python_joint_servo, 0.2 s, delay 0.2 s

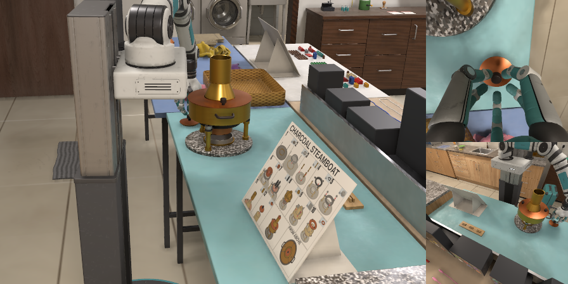R joints -79 77 60 0 42 -48, 183 647 62, 0 0 -100, -60 80 0, 38, tips 0 -27 147, 26 -8 147, 16 22 147, -16 22 147, -26 -8 147. Torso joints 860. Base. Camera 149 -1535 847, 6 92 -39, 100 -6 2
arm.servo_j([-1.383, 1.349, 1.049, 0.001, 0.741, -0.834])
arm.gripper.move(0.038)
arm.move_thumb(0.000, -0.027, 0.147)
arm.move_index(0.026, -0.008, 0.147)
arm.move_middle(0.016, 0.022, 0.147)
arm.move_ring(-0.016, 0.022, 0.147)
arm.move_little(-0.026, -0.008, 0.147)
torso.move(0.860)
base.move(0.000, 0.000, 0.000)

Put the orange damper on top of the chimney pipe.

arm.servo_j([-1.380, 1.405, 0.999, 0.001, 0.738, -0.770])
arm.gripper.move(0.022)
arm.move_thumb(0.000, -0.019, 0.147)
arm.move_index(0.018, -0.005, 0.147)
arm.move_middle(0.010, 0.014, 0.147)
arm.move_ring(-0.011, 0.015, 0.147)
arm.move_little(-0.017, -0.005, 0.147)
